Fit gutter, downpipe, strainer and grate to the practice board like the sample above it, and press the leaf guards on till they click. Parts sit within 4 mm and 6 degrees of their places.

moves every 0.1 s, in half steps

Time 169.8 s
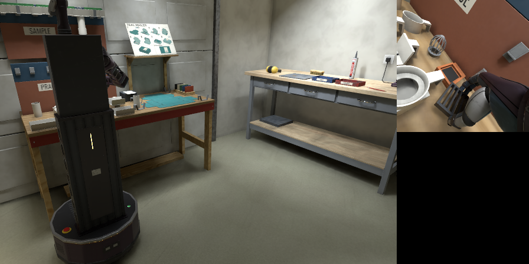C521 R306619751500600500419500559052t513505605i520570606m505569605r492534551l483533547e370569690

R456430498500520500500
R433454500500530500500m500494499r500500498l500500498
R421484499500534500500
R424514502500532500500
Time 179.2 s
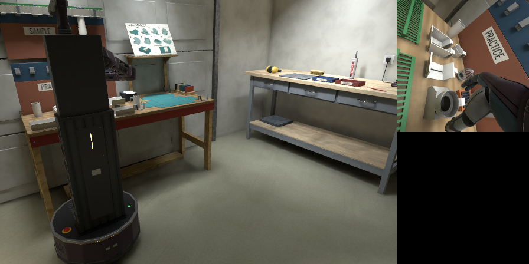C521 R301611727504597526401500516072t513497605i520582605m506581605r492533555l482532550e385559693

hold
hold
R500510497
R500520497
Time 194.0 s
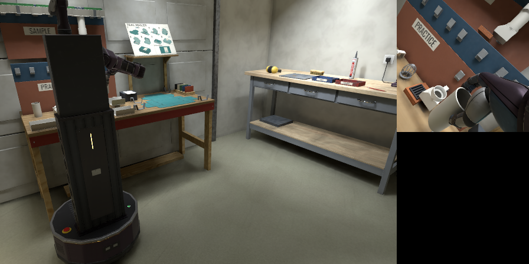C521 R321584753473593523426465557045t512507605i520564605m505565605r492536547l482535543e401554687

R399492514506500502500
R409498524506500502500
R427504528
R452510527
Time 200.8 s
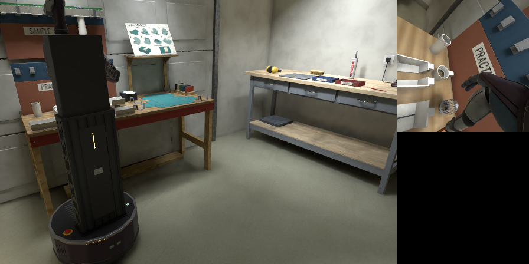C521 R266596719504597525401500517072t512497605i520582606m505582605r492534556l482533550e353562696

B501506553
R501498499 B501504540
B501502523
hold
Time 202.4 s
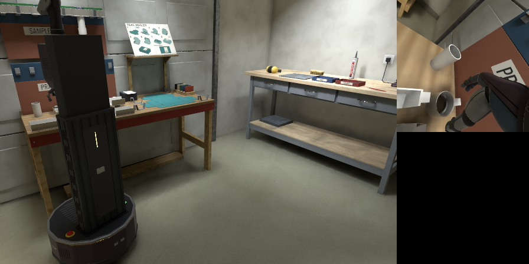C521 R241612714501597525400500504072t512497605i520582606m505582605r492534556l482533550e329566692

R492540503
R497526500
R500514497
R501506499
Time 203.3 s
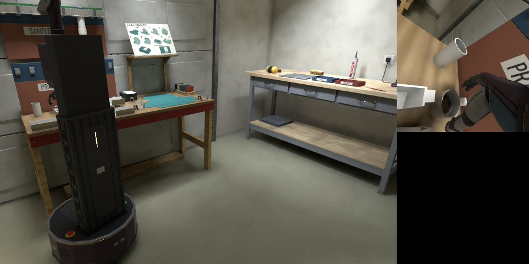C521 R240618715501597526400500504072t512497605i520582606m505582605r492534556l482533550e327569689

R500530497
R500532497
R500528497
R501518499
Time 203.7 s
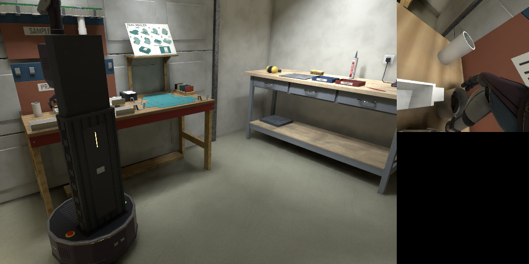C521 R240624714501597526400500505072t512497605i520582606m505582605r492534556l482533550e326571687

R501508499
R500502497
hold
hold
Rt500504500i500496500m500495500
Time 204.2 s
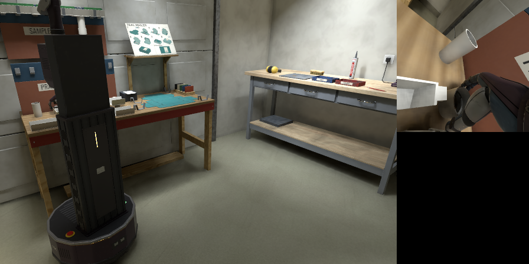C521 R240626715501597526400500505072t512497605i520582606m505582605r492534556l482533550e326571687

hold
Rt500504500i500496500m500495500
Rt500504500i500496500m500495500
Rt500504500i500496500m500495500
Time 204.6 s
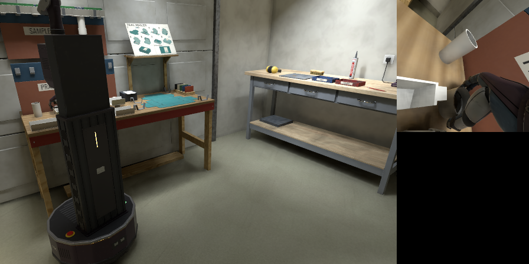C521 R240626715501597526400500505060t513503605i520576606m505575605r492534556l482533550e326571687

Rt500504500i500496500m501495500
Rt500504500i500496500m501495500
Rt500504500i500496500m500495500
Rt500499500i500496500m499500500
Ri500501500m500499500
Rt500509500i500497500m500496499r500500499l500500499
Rt501519499i499493500m500491499r500500497l500500498
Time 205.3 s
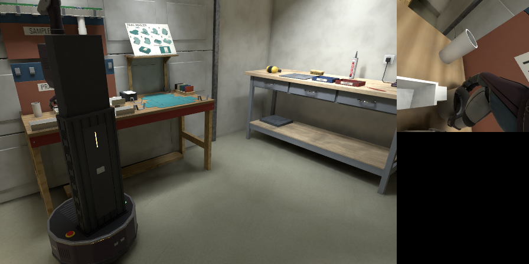C521 R240626715501597526400500505053t513505605i520571606m505571605r492534555l482533550e326571687

R500496497t501525497i499489499m500488498
R500480497i499489499l501500498
R503460500i499488499m500487497r500500498l501500498
R512438505r500500498
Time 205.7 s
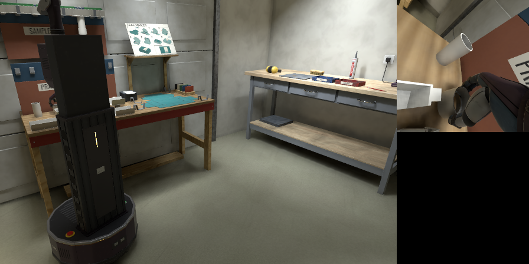C521 R240620715501597526400500505051t512507605i520571606m505570605r492534552l483533547e327570688

R525426511r500500498l500500498
R547430523r500500498l500500498
R567438536
R578442542r500500498l500500498
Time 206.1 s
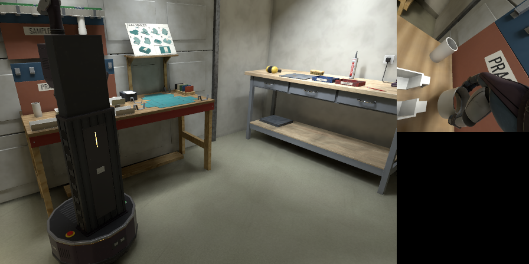C521 R251606721501597526400500505051t513507605i520571606m505570605r492533550l483533545e337565694

R580444542
R580446542
R582446543t502523497r499501499l500501499
R580446542e569452516
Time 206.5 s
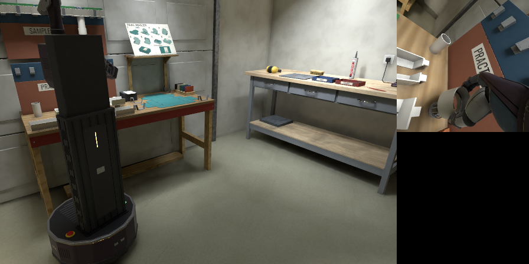C521 R268595731501597526400500505051t513507605i520571606m505570605r492534548l482533544e352557699

R582446543
R580446542
R579446544t501523497r500501499l500501500
R579444544
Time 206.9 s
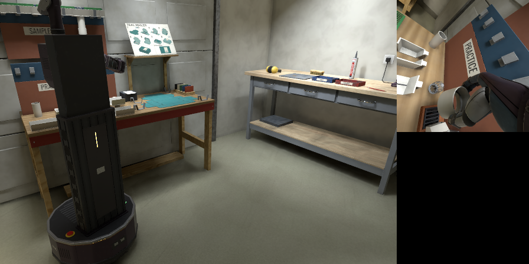C521 R285584740501597526400500505051t513507605i520571606m505570605r491535548l482534543e366547701

R579446544
R574450547
R561454552
R533468559
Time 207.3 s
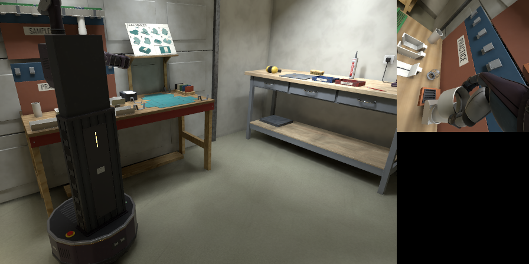C521 R299573751501597526400499505051t513507605i520571606m505570605r491535547l482535543e374540700

R505484563
R487496550
R482502529
R488502513
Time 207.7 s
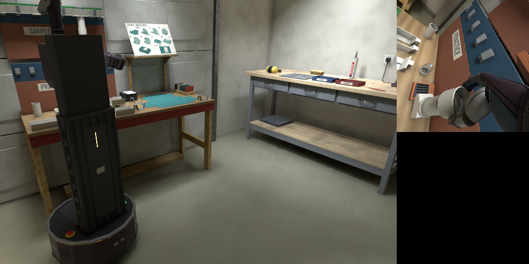C521 R298573761501597525400500505051t513507605i520571606m505570605r491535547l482535543e365541703

R493500505
hold
hold
hold
R496504502503500500500
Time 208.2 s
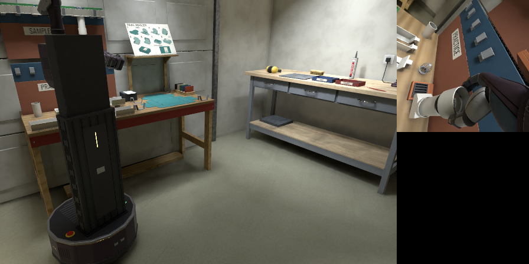C521 R297573762501597526400500505051t513507605i520571606m505570605r491535547l482535543e363542703

R492508506503498500500
R493508505t500523497r500501499
R497506500
R500508497
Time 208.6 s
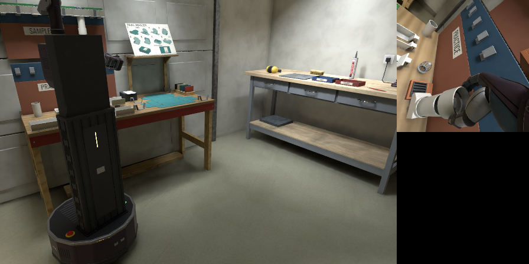C521 R296575763501596527400500504051t513507605i520571606m505570605r492536547l482535543e361542703

R501508496
R500506497
hold
hold
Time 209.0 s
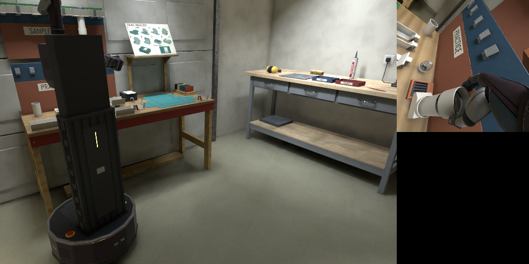C521 R296577763501596527400500504051t512507605i520570606m505570605r492536547l482535543e361543703

hold
R499504499494500498500
R499510499487502494500
R499514499488502495500
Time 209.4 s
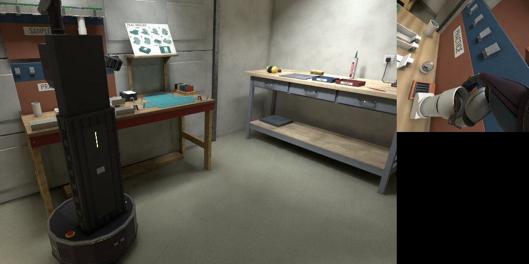C521 R296578763503597522400502505051t512507605i520571606m505570605r492536547l482535543e358543703

R499514499
R500514497
R500514497
R500514497503500503500
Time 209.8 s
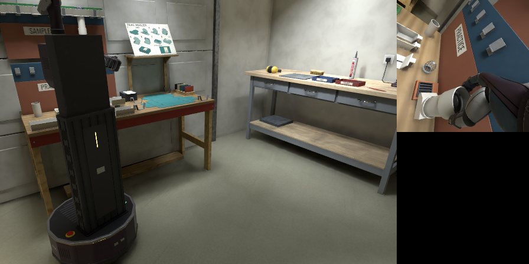C521 R296581763504598520400503505051t512507605i520570606m505570605r492536547l482535543e357544703

R500512497504500504500
hold
R500500497
hold
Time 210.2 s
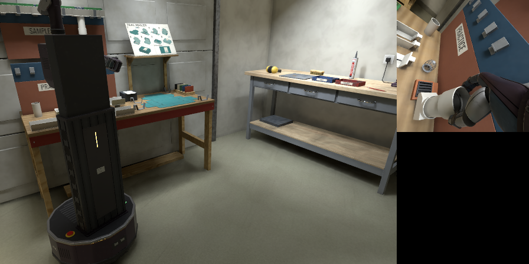C521 R296583763502598522400501505051t513507605i520570606m505570605r492536547l482535543e358545703

hold
Rt501518498i499491499m500491499
Rt500506500i500497500m500497500
Rt500499500i500501500m500501500
Rt500497500i500503500m500503500
Rt500496500i500505500m500505500
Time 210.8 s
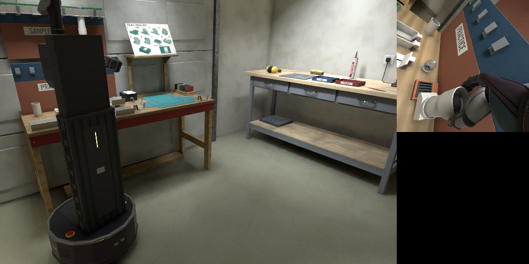C521 R296583763502598522400501505055t513504605i520572606m505572605r492536547l482535543e358545703

Rt500491500i500511500m500512500r500499504l500500501
Rt500493500i500508500m500509500r500499503l500498505
Rt500496500r500498506
R500494497r500500503l500499502
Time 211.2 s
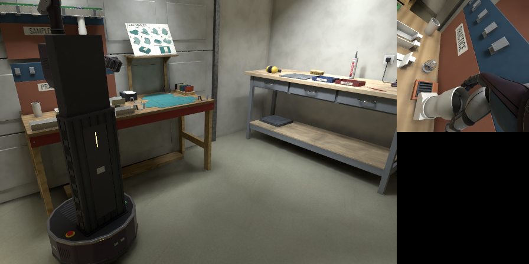C521 R296583763502598522400501505072t512497605i520581606m505581605r492535550l482533546e358545703

R500476497r500500503l501500501
R502456494r500500502l501500501
R510442482l501499502
R522436469r500500502l500500501
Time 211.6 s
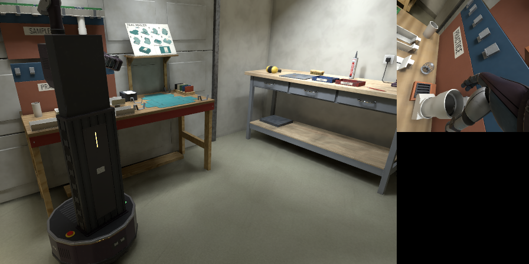C521 R296575762502598522400501505072t512497605i520581606m505582605r492534554l482533549e360542703

R531438456r500500501l500500501
R535444451
R531454456500500500500r500499501l500500501
R522468466
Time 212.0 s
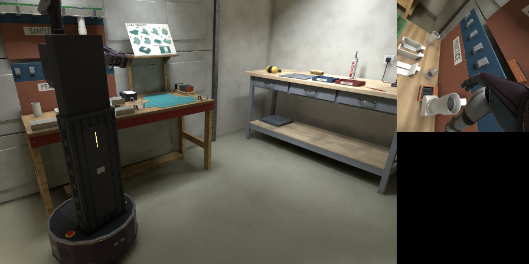C521 R303564753503597523400501505072t512497605i520581606m505582605r492534555l482533550e373537701

R510482480
hold
hold
hold
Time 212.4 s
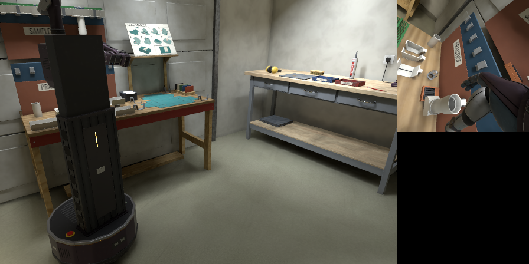C521 R305562751502597522400501505072t512497605i520581606m505582605r492533556l482533550e375536700

hold
hold
B496508500
B490521500
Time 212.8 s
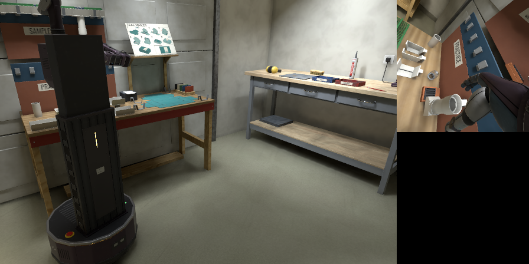C521 R304563750502598521400501505072t512497605i520581606m505582605r492533556l482533550e375536699

B484534500
B479544500
B476550501
B476550501
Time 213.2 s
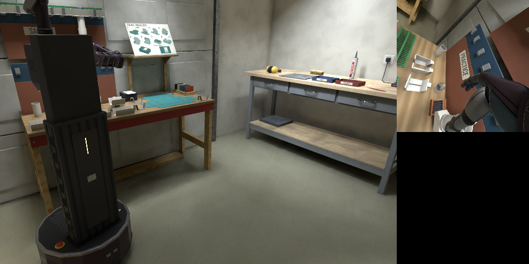C521 R299561727502597522400501505072t512497605i520581606m505582605r492533556l482533550e371536680

B479546500
B483537500
B489524500
B495510500
